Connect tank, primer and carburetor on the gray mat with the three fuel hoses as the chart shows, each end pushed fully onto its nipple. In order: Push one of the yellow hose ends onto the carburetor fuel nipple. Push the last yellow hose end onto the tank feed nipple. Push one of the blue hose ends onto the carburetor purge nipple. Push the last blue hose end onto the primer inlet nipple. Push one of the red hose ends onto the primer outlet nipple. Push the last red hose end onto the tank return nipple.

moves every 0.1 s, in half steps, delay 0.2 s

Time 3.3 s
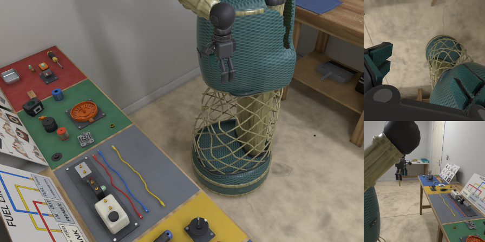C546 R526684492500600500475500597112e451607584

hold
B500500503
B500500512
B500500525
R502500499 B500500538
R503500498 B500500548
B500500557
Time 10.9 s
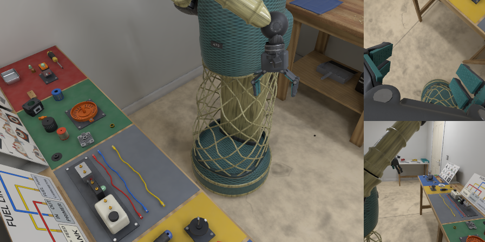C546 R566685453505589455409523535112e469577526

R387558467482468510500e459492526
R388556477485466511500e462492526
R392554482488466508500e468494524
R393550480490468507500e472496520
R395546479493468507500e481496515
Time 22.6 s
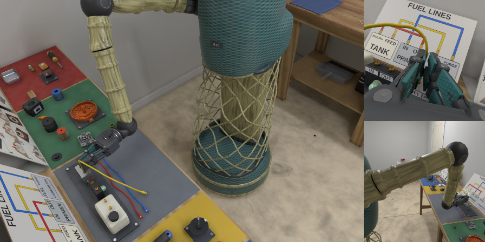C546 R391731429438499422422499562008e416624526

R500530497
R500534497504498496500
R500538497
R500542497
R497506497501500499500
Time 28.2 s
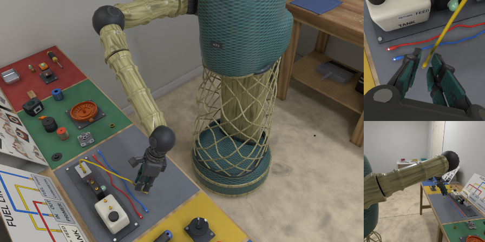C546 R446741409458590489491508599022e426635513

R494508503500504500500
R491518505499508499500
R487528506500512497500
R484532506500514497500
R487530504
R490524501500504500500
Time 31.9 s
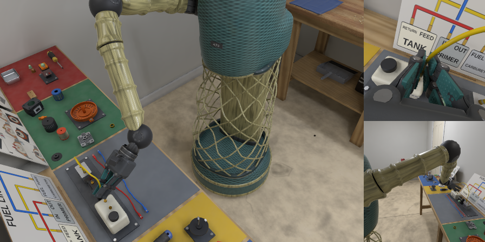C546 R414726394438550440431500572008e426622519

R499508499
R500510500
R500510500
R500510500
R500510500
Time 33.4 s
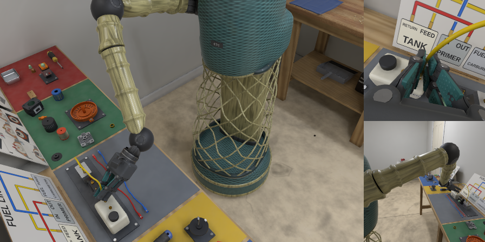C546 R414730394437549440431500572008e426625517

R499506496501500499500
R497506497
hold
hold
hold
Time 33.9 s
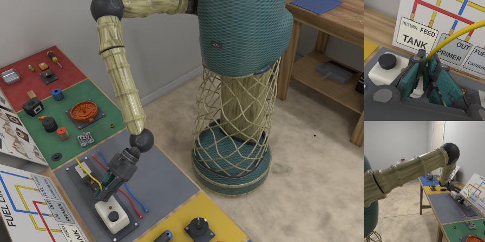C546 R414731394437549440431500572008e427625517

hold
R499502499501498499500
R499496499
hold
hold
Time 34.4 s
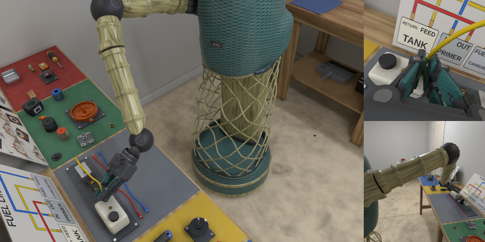C546 R414731394437550440431500572008e427625517

R500498500
hold
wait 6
R500498500500500500514
hold
hold
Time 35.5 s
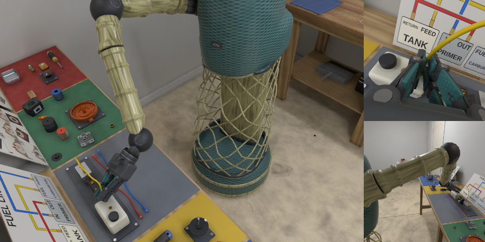C546 R414731394438550440430500572011e426624517

hold
R504502504
R516500521
R526496538
R528494564504492499500
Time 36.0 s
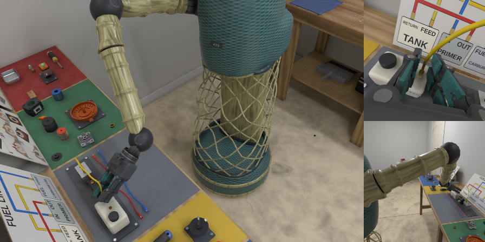C546 R414731395438550440430500572022e426624517

R523494579511480498500
R512498570519466497500e454452566
R502498552522454494500e451458571
R494500544522450491500e452462573
R492500542520448490500e457464571
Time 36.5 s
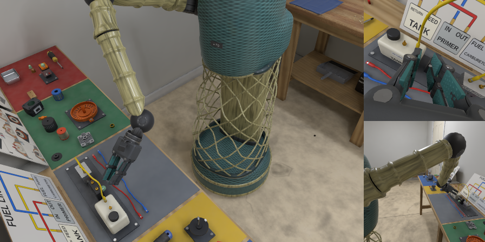C546 R420730411451557434418495557022e420614527

R491498543518446490500e463468569
R488498549515446489500e471468564
R483500553515446489500e477472555
R479500557513446491500e482474549
R474500561513446494500e487478542
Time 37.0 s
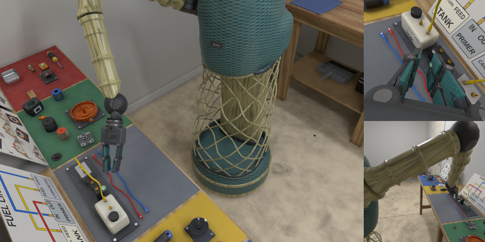C546 R417730424490571430401497511022e409605546

R470502568514446498500e491482532
R464506573515446502500e502478520
R461508573517448509500
R464512568522452518500
R466514561528460526500
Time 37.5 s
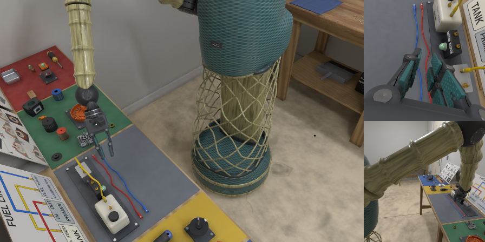C546 R409731442523579444407500462022e406599557

R466520549538474527500e586462428
R467524538544488528500e597476410
R470530527548496529500e607492395
R474532518545502529500e605510392
R480532507536502524500e582524409
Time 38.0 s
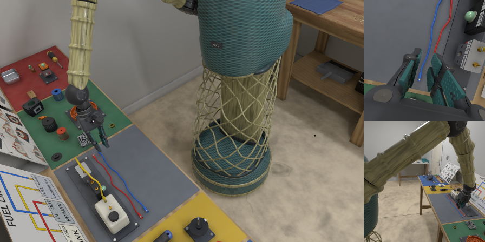C546 R400737457515596477420498440022e422591544

R484528501523500517500e557526435
R490518501511500509500
hold
hold
hold
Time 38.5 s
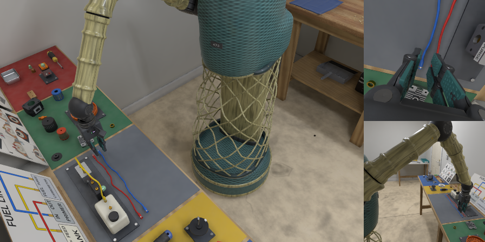C546 R396743458500600500420500440022e439596525

hold
R501508501
R503518503
R503526503
R503530503501498499500
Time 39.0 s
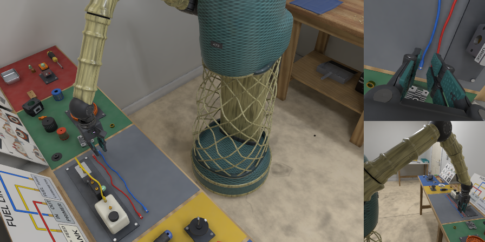C546 R396744458500600500420500440022e439596525

R501528501
R500522500
R501518501
R501516501
R500514500
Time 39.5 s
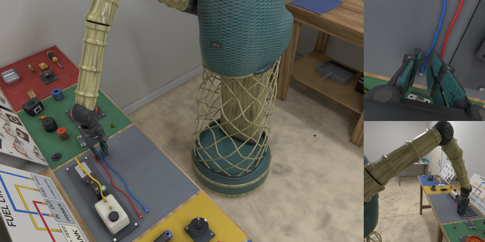C546 R396752459500600501421501439022e437601523

R499510499
hold
hold
R500504500500500500478
hold
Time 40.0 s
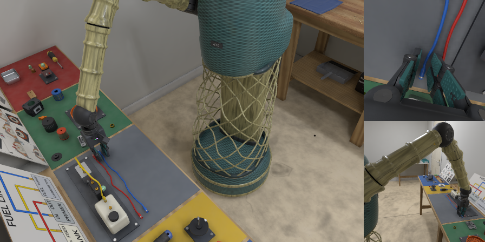C546 R396754459500600500421500439022e437602522

hold
hold
R503492500
R503476500
R504458502488500508500
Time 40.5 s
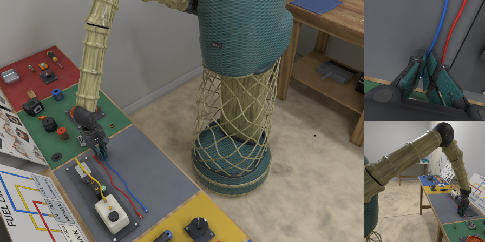C546 R396754459500600500421500439008e437602522

R508446506471500518500
R514446512459502526500
R518454514455502530500
R518466511453502532500
R519472509453504529500
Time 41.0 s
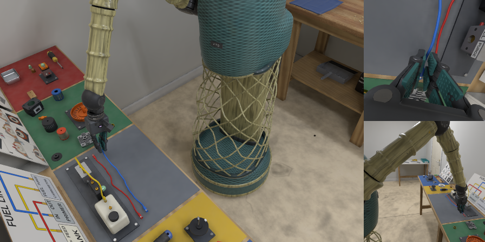C546 R398742461485596477422475443008e442589529

R521474511452506527500e522482504
R519474512452508527500e514496495
R519478512452512522500e498510491
R517482509450516513500e476522492
R512482508447520507500e456534496
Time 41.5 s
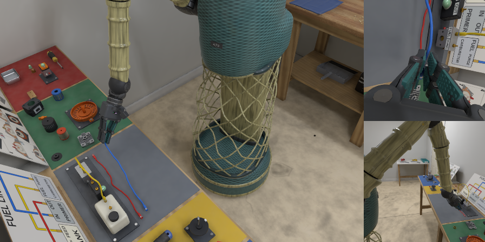C546 R404735464460570441432434468008e450581531

R511484509448520502500
R511486512448518499500
R511488509445518496500
R511490509445516496500
R509492510444512497500
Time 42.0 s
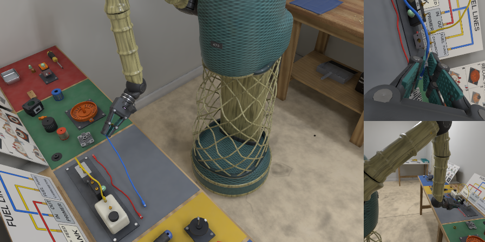C546 R408729468445533423432429519008e435592531

R511494512444510491500
R509496513446508485500
R507496510452506473500
R504496507459504464500
R497496497464500460500e429534553
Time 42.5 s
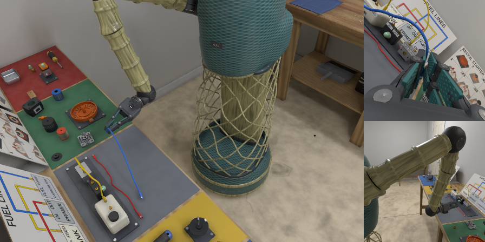C546 R410728471439503421430452553008e421608531

R487498482464500457500
R471498459471498465500
R455500433483498478500
R446500414493498490500
R444502408
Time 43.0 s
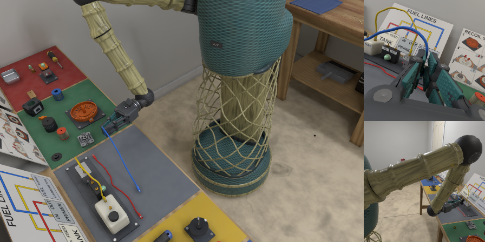C546 R406727466438500422422497562008e404617543

R441504411e503512489
R438504413
R444506426
R459506443
R476504465
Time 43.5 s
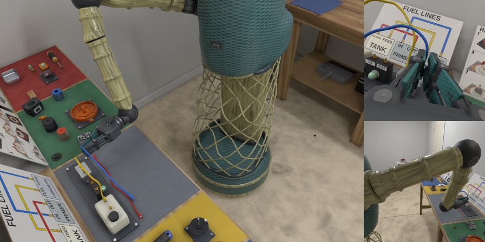C546 R390727442438500421421500562008e404621541

hold
R499500499
hold
hold
hold
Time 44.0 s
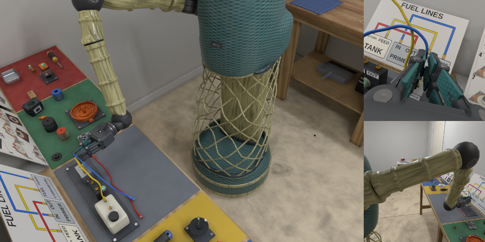C546 R385728436439500421421500561008e405623538

hold
hold
hold
hold
hold
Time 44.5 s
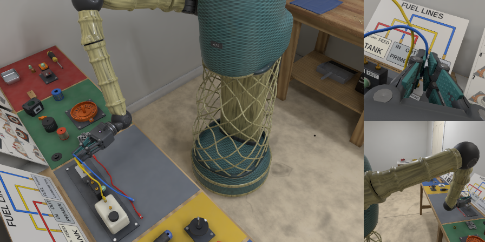C546 R385728436439500421421500561008e405623538

R500502500
R500508500
R500512500
R500512500
R501510499
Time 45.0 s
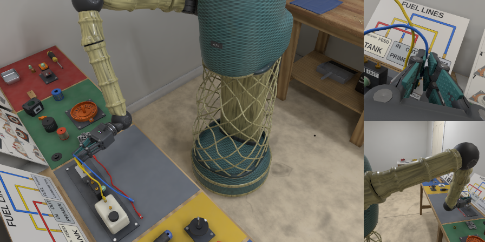C546 R385729436439500421421500561008e405624538

R500510500
R500514500
R500518500
R500522500
R500526500
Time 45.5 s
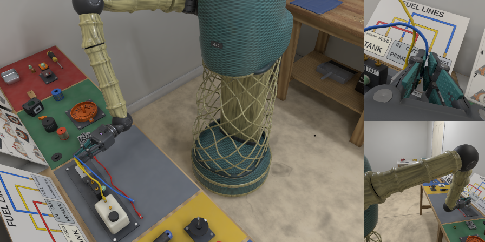C546 R385731436439499421421500561008e405626537

R500530500
R499534499504500496500
R499536499
R499540499
R496506496500500500500
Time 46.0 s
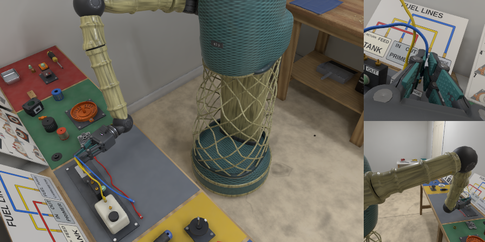C546 R385731436438496421421500562008e405628536

hold
R496500496501500499500
hold
hold
hold
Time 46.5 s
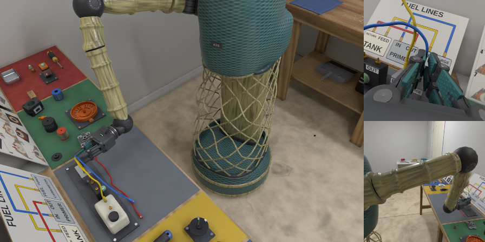C546 R385732436438497421421500562008e405628536

R496496496
R496492496
R496490496
hold
hold
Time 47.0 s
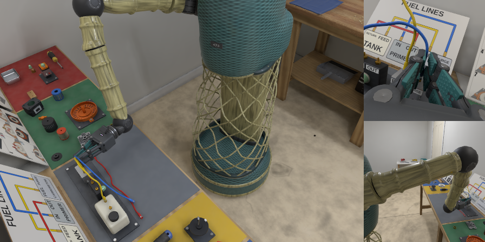C546 R385732436438498421421500562008e405628536

R501498501500500500500
hold
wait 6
R501498501500500500514
hold
R500500500
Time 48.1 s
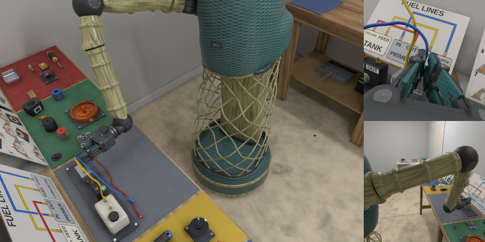C546 R385732436438498421421500562009e405627536

hold
R504500502
R516494515497500503500
R534492529497502503500
R561496534500504497500
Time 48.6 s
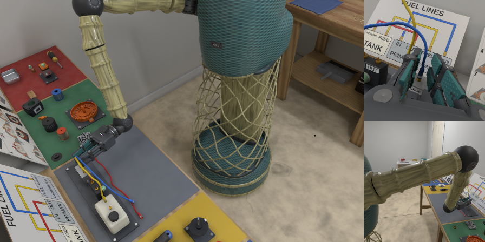C546 R387732437438497421421500562022e405627536

R582498531503510489500
R586500514505522476500
R580500493509532468500
R575502475510536464500e517504480
R575504464510536461500e517514474
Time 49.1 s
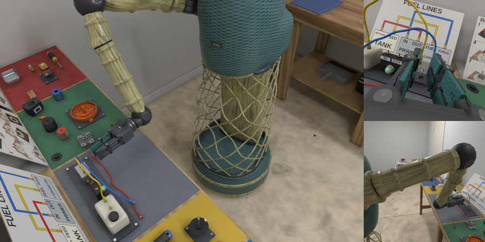C546 R404731443430507429430508571022e408625535

R573504456510536461500e521520467
R568504447510536461500
R562508441510536461500
R557508438510536461500
R551510435510534461500
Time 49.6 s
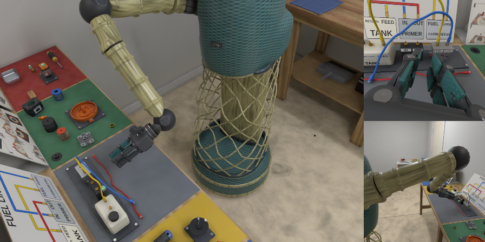C546 R424733431419541458463520591022e413628527

R546510434510534461500e527548462
R537512437509534462500e527556462
R527514438509536462500e529560463
R519514440510536461500
R509514441509532465500
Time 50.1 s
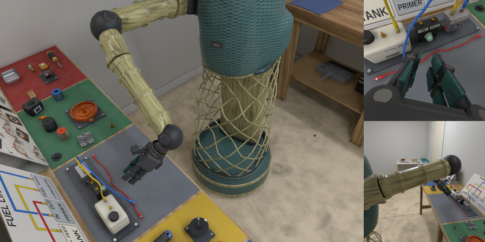C546 R436736414431572490503517599022e422640515

R494514452504520478500
R486514464501508489500
R490508482
R496502496
hold
